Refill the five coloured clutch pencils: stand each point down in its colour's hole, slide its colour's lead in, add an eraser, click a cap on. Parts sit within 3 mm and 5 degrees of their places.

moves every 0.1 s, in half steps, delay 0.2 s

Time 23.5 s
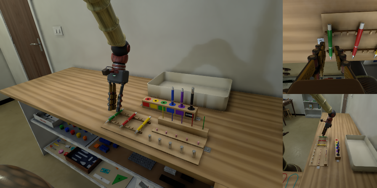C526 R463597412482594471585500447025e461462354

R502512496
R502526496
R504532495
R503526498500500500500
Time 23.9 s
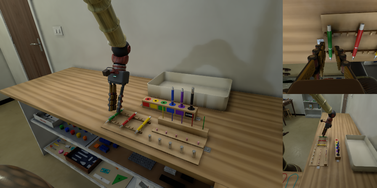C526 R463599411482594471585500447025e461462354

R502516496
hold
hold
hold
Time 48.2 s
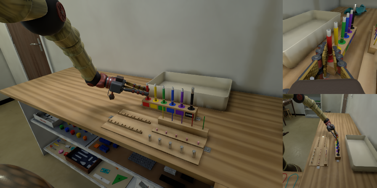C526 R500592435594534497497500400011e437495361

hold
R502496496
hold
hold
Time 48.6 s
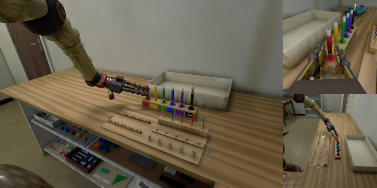C526 R500592435594534497497500400025e437495361

R492492498
R477484499
R458472495499498503500
R442462487497496507500
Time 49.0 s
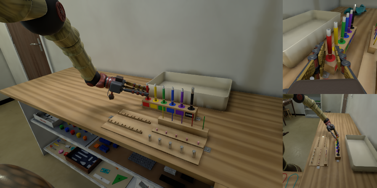C526 R499592435594534497497500400024e437495361

R444454476493490515500
R463454460489482522500
R492458447484476530500
R521462439479472536500
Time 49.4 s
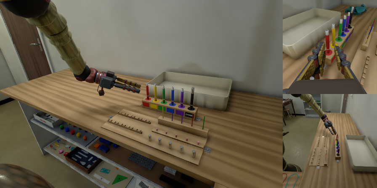C526 R488584433592540501503497400024e432483359

R547466441479470539500
R565470443478470542500
R576474445477470540500
R580474447479470539500
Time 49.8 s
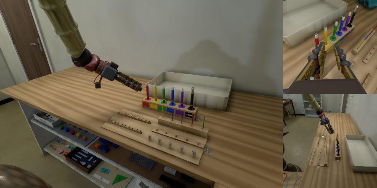C526 R493577421577563512526487404024e438455347

R576476448480470538500
R572474453481472535500
R568476455481474533500
R564480458483476531500
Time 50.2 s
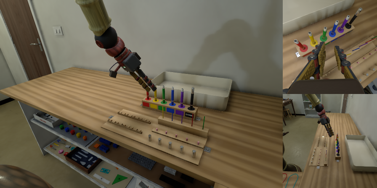C526 R507573411556581516548483414024e456436334

R561482458483478529500
R561484455484478526500
R565488450483476529500
R569496442483476529500
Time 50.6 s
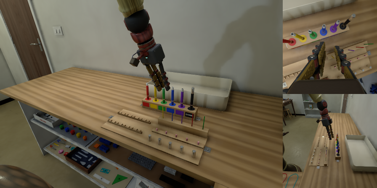C526 R521569402531594512568487428024e470427327

R571512431485478527500
R571530419487480524500
R564540424491484518500
R552540435492488513500
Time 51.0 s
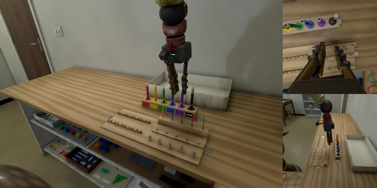C526 R536570389509599505580495441024e485427322

R531536457495494506500
R511530478497496502500
R500518493
hold
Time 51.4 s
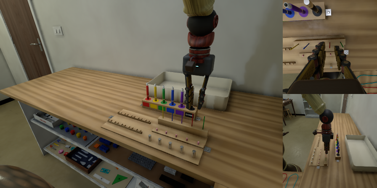C526 R546579377500600501585501447024e497434320

hold
hold
hold
hold
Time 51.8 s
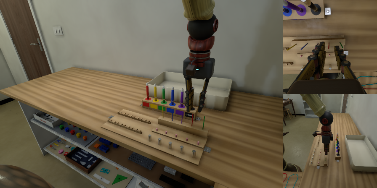C526 R546581377500600500585500448024e498435321

hold
R496496501
hold
R496496501
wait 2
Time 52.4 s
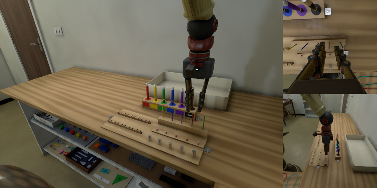C526 R546581377500600500585500447024e498435321

R496510501500502500492
R495524503
R497532502
R497528499
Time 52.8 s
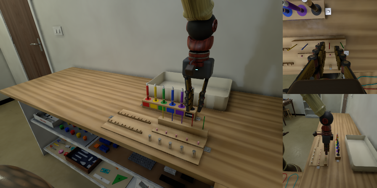C526 R545582377500600500585500447024e498436321

R498514497
hold
hold
hold
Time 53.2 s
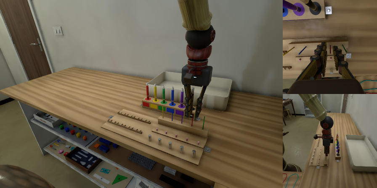C526 R545588378500600500585500447016e500440323

R497498499
hold
hold
hold
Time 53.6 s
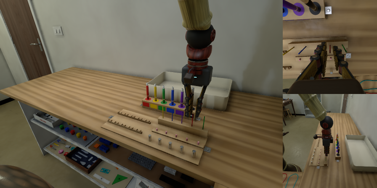C526 R545588378500600500585500447016e500440323

R499496498500500500484
hold
hold
hold
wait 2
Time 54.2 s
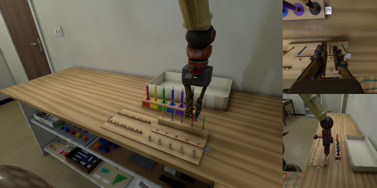C526 R545588378500600500585500447012e500440323

hold
hold
R497494499
R497480499
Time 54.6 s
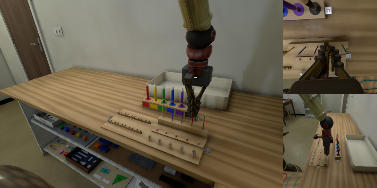C526 R545588378500600500585500447002e500440323

R496462498
R496440498
R497426499
R495418506
